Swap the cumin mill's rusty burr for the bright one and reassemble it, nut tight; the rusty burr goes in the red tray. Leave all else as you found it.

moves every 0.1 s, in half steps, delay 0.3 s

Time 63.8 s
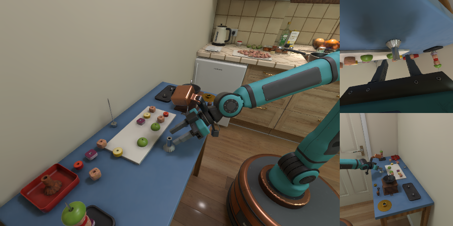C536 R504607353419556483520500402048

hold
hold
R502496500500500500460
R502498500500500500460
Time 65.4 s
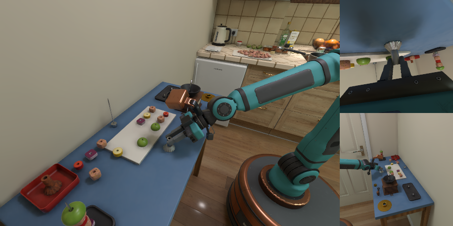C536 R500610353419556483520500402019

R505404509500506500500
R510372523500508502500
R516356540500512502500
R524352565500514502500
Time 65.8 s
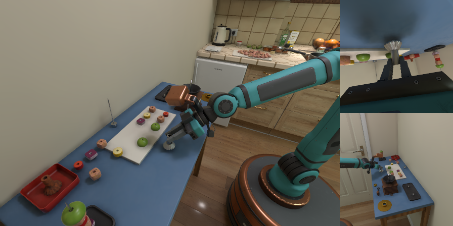C536 R500604353419556483520500402019

R531360586500516502500
R539380609500518500500
R548400626500518500500
R552426642500520500500
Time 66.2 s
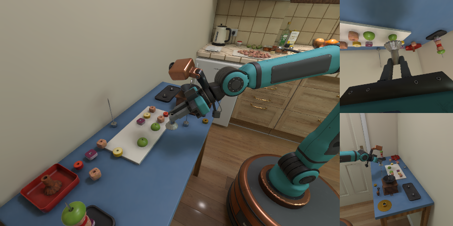C536 R503582360418556488514500401019

R558444651500520502500
R558460655500520500500
R558468657500518500500
R559476659502518500500
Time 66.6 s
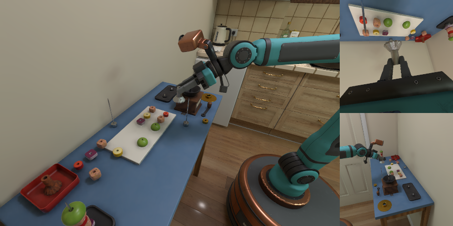C536 R510567380417556496504499400019

R558480657502516500500
R555490645502514500500
R548504628500512500500
R537524596500510500500
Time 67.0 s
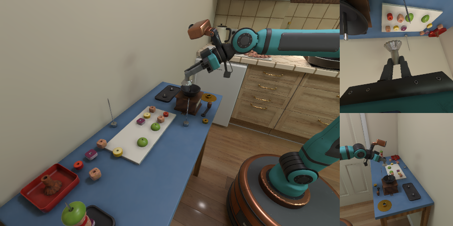C536 R519562406417556504494499400019

R524534563
R513530532
hold
hold
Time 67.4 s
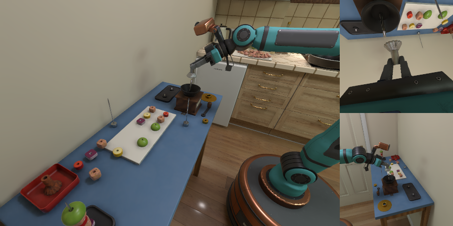C536 R526563425418556510488499401019

hold
hold
hold
hold
R502498498
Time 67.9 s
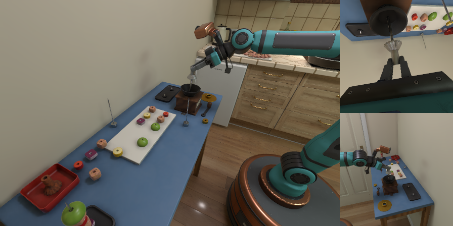C536 R527566428418556511487499401019

R501500496
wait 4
R502502500
R502508502502500500500
R502516502
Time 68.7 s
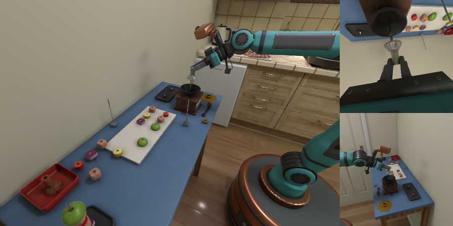C536 R527566428418556511487499401019

R502524500
R502536500
R502546500
R502556500
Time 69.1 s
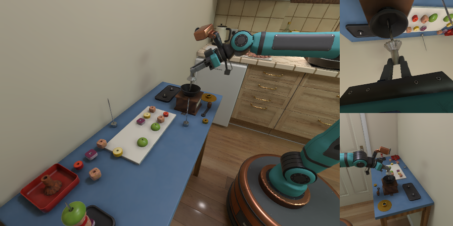C536 R527568428418556511487500401019

R502562500
R502562498
R502558498
R502548498
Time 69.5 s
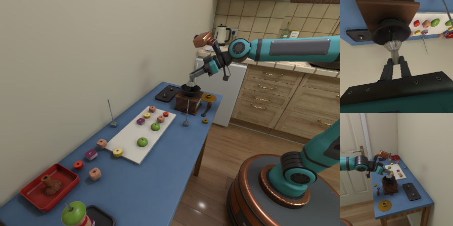C536 R527576428418556511487500401019

R502534500
hold
R502506500
hold
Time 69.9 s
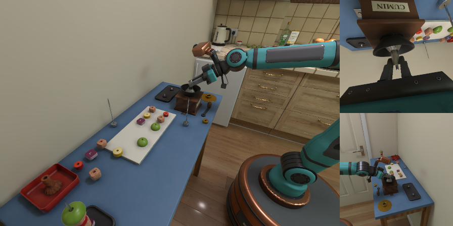C536 R527586428418556511487500401019

hold
R502502500500500500518
hold
hold
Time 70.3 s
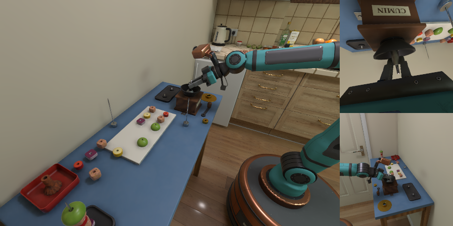C536 R527587428418556511487500401019

hold
R504482499
R504458499500504500500
R506420501500508498504
R511384504500514498500
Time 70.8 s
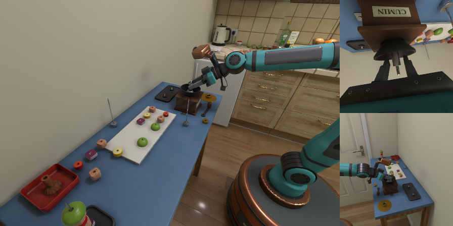C536 R527588428418556511487500401037

R518370509499516496500
R528380514499518496500
R539414518499516496504
R550454521500516498500
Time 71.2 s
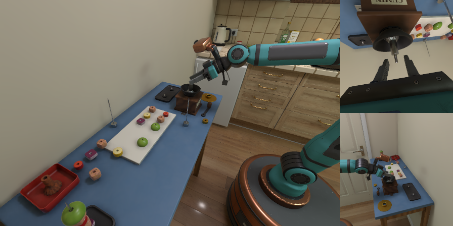C536 R528578428419557514483500401041

R561502525500516498503
R574550531500520498500
R587588539499524496504
R597612542499528494500
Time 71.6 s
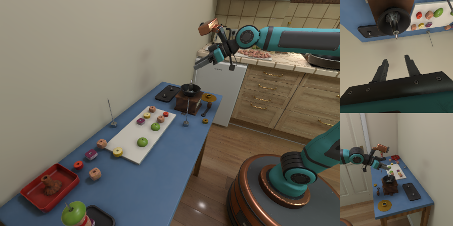C536 R533562431422559521474500403045

R604622543499530494504
R606626544497530494500
R606626544497528494503
R604624543497524494500
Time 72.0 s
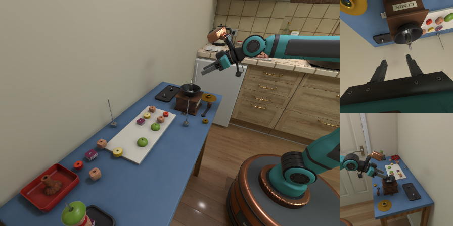C536 R546573437426560530463500407052

R593610538499520494500
R578590531499514496500
R554562520499510496500
R530534512
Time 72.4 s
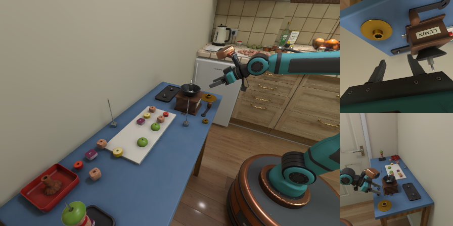C536 R560592443432562539450499413059

hold
hold
hold
hold
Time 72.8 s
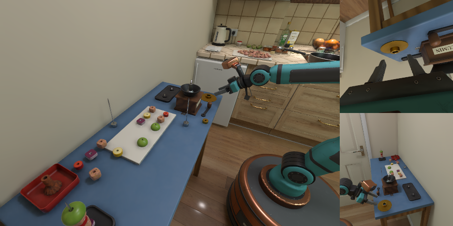C536 R572606448436563544443500418059

R487510510
R473522520
R458534531
R453540534
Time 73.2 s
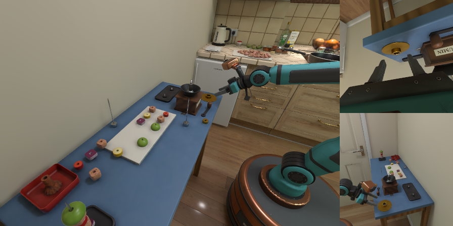C536 R573607449437564544443500418059

R456538531
R462534528
R475522520
R486512512
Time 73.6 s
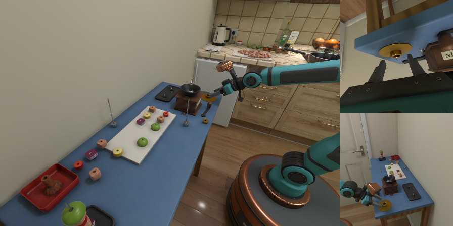C536 R566613453437564544443500418059

R495504505
R498500500
hold
R502498498500500500460
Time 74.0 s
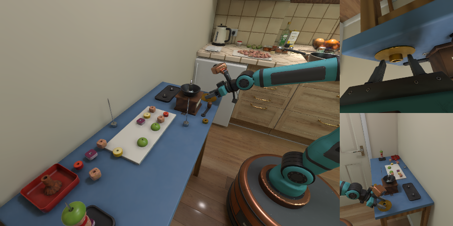C536 R562617457437564544443500418059

R502498500500500500460
R502498500500500500460
R502498500500500500464
hold
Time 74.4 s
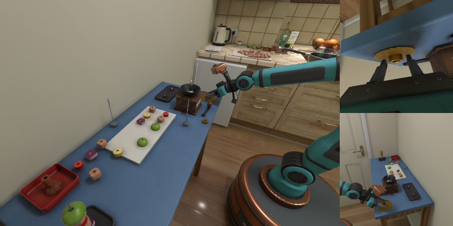C536 R561617457437564544443500418042

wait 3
R502486500
R502470500
R500438498500498502500
R495406495500496502500
R488374486500494502500
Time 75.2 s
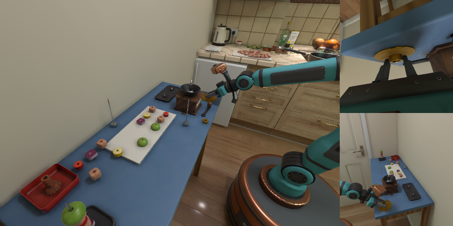C536 R561617457437564544443500418035

R476354477500492500500
R460348464500490500500
R444352450500488500500
R425370435500488502500
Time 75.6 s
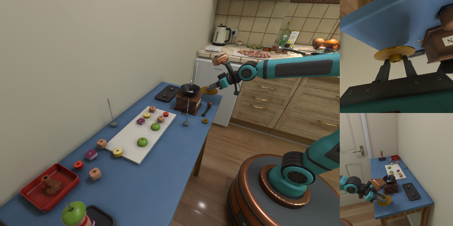C536 R560602456436564543444500417035

R411388423500488502500
R398410413500488502500
R393432409500488502500
R400460416500490502500
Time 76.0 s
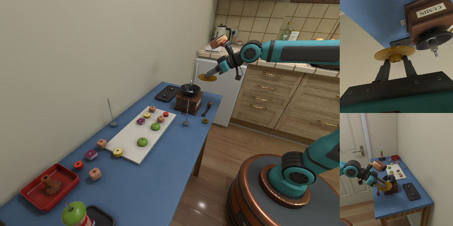C536 R551579448434564539450500414035

R418488430500492502500
R444516450
R467532469500496500500
R485530484
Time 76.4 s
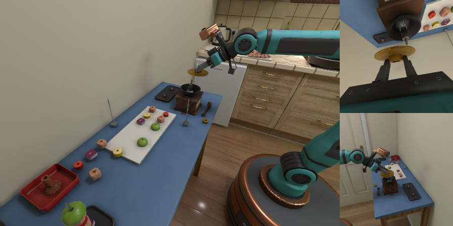C536 R536569435432564535454500411035

R497516492500498500500
R502504498
hold
hold
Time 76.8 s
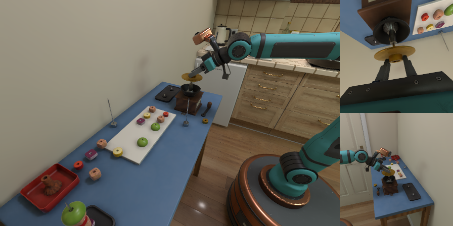C536 R528573428431564534456500410035

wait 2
R502504500
R502512500
R502522500
R502530500
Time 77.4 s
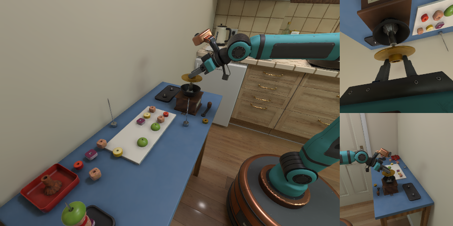C536 R528573428431564533457500410035

R502536500
R502538500
R502540500
R502538500
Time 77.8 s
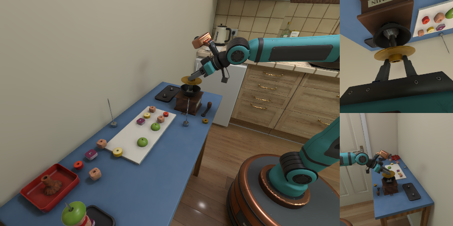C536 R528577428431564533457500410035

R502534500
R502526498
R502514498
R502506498
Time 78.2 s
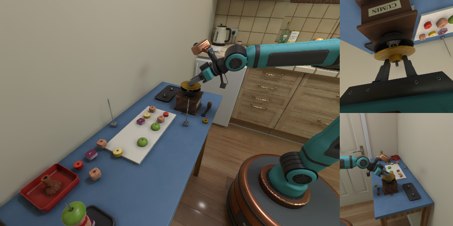C536 R527584429431564533457500410035

hold
hold
R502502500500500498518
hold
R502500500
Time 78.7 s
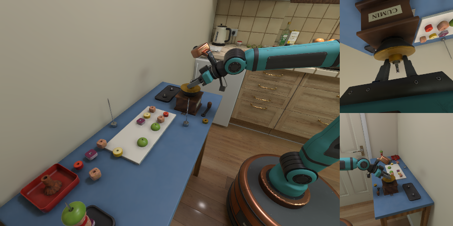C536 R527587428431564533457500410035

hold
R504484499
R504460499500496502500
R510436498500494502500
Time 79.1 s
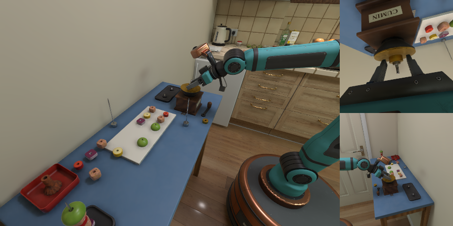C536 R527587428431564533457500410053

R520422497500490502500
R532432495500490502500
R546462495500490502500
R564504492500488502500
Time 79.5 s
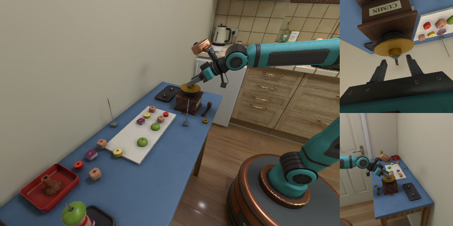C536 R528583428430564532458500409053

R582546492501482504500
R597578489501478504497
R609598487501474506500
R613606487501474504500
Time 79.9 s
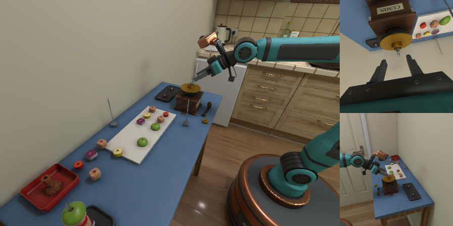C536 R536576428428563528464500407053

R613608487501476504500
R603596488501480504500
R584580491500486502500
R558552493
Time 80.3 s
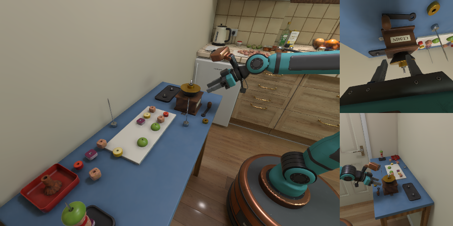C536 R553592426423561517478500402050

R532528497502496500500
hold
hold
R502500500
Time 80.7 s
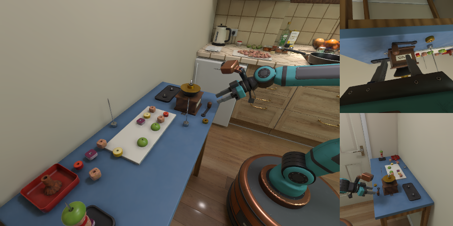C536 R566605424420560511485499401050

hold
R500500500
R488510502
R474522504
R460534506
R455538507
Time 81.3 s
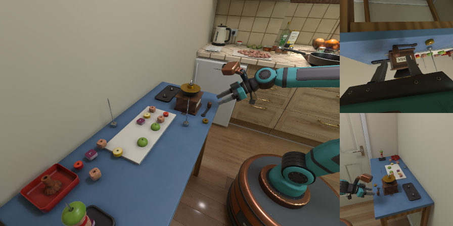C536 R567606424421560511486500401050

R457536507
R464530505
R476520504
R486512500
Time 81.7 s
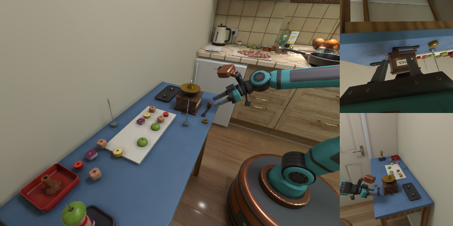C536 R561610425421560511486500401050

R494504499
hold
hold
R502498500498500500460
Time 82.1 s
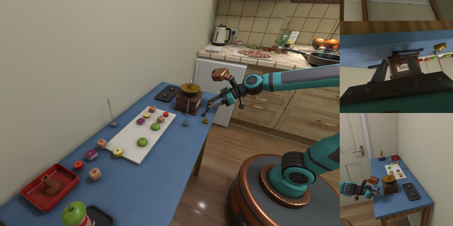C536 R556615426421560511486500401050

R502498500498498500460
R502498500500500500460
R502498500500500500475
hold
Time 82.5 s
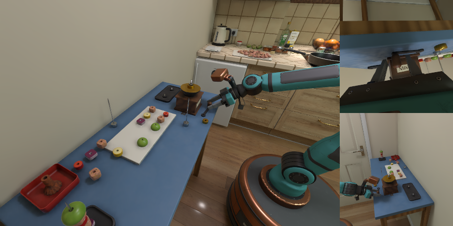C536 R556615426421560511486500401046

hold
R500486500
R500470500
R500440500
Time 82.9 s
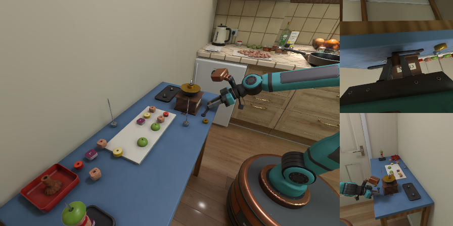C536 R556615426421560511486500401022

R502410500
R500380502500506500500
R499358506500514500500
R496352513500526500500
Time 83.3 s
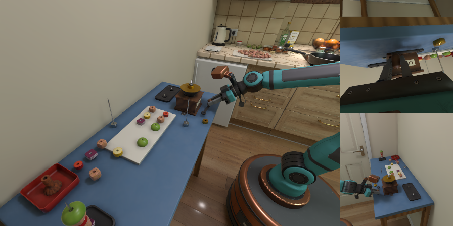C536 R556610426421560511486500401022

R495356517500538502500
R488374524502540502500
R482394529502538502500
R468416541500532502500
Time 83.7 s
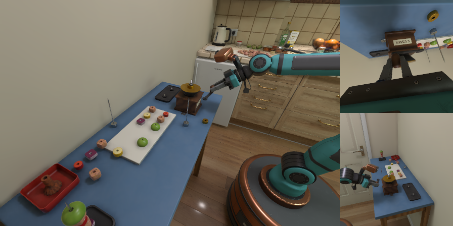C536 R555588427422561517478499403022

R456432553500524502500
R450454554500516502500
R455474549
R469502535
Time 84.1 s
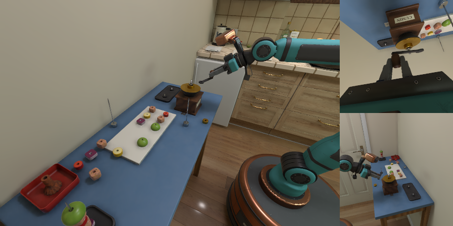C536 R551571432427560533458500409022

R481524521
R491528509
R496520503
hold
